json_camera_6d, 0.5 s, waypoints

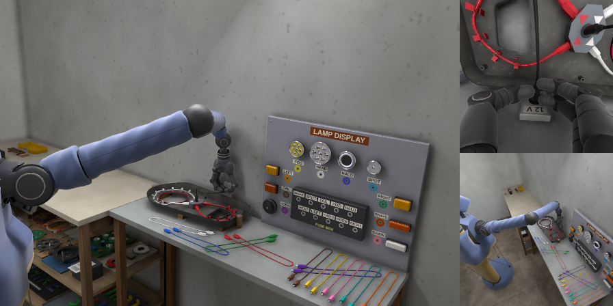R -26 186 1998, 2 93 36, -80 -21 57, 4, tips 0 -15 159, 15 10 161, -15 14 160. Base. Camera 832, 4 -96 -28
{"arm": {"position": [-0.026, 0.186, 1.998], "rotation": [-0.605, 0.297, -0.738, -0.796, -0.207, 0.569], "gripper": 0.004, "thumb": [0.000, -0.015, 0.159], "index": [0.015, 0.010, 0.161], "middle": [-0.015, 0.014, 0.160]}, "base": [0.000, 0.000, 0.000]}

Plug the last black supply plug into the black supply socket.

{"arm": {"position": [-0.026, 0.186, 1.998], "rotation": [-0.605, 0.299, -0.738, -0.796, -0.206, 0.569], "gripper": 0.000, "thumb": [0.000, 0.003, 0.146], "index": [0.015, -0.005, 0.151], "middle": [-0.015, -0.003, 0.151]}, "base": [0.000, 0.000, 0.000]}
